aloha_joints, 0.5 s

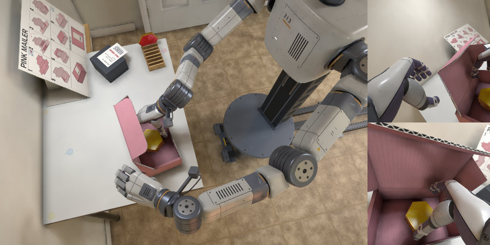R joints 53 3 -44 81 4 -94 80, 680 -21 899, 19 23 -95, 81 -58 2, 96, tips 15 -12 123, 24 106 124, 6 106 126, -10 41 65, -22 39 59. L joints 74 21 -49 37 116 -58 -55, 780 124 1007, 17 -57 -80, -57 61 -55, 54, tips 15 -12 124, 21 -81 125, 4 -82 125, -13 -82 121, -28 -84 109. Torso joints 645. Camera 717 344 1761, -18 -36 -92, -87 49 -2
[1.295, 0.375, -0.857, 0.652, 2.028, -1.006, -0.951, 0.57, 0.015, -0.012, 0.124, 0.021, -0.081, 0.125, 0.004, -0.082, 0.125, -0.013, -0.082, 0.121, -0.028, -0.084, 0.109, 0.917, 0.058, -0.769, 1.415, 0.068, -1.642, 1.401, 1.00, 0.015, -0.012, 0.123, 0.024, 0.106, 0.124, 0.006, 0.106, 0.126, -0.010, 0.041, 0.065, -0.022, 0.039, 0.059, 0.645]

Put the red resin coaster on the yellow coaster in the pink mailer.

[1.293, 0.375, -0.856, 0.652, 2.029, -1.006, -0.954, 0.57, 0.015, -0.012, 0.124, 0.021, -0.081, 0.125, 0.004, -0.082, 0.125, -0.013, -0.082, 0.121, -0.028, -0.084, 0.109, 0.934, 0.418, -0.886, 1.792, 0.298, -1.776, 0.989, 1.00, 0.015, -0.012, 0.123, 0.024, 0.106, 0.124, 0.006, 0.106, 0.125, -0.010, 0.040, 0.066, -0.022, 0.039, 0.059, 0.647]
